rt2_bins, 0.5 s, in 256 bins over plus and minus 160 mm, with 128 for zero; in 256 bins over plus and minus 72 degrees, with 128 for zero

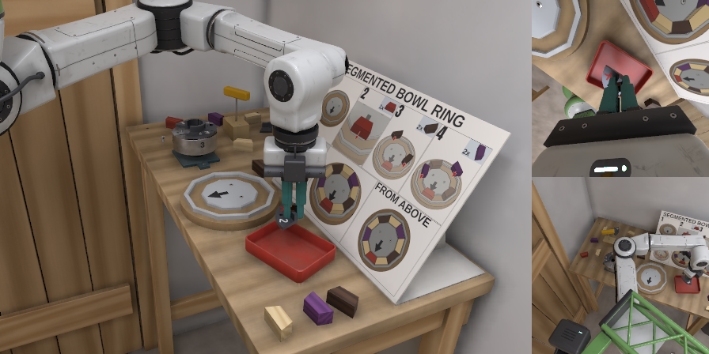R 347 -463 91, 3 -5 -100, -16 -99 4, 10. Base. Camera -337 -327 527, 87 -11 -48, -11 -99 4

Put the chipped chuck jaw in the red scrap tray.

0 119 125 114 132 130 127 255 128 128 128
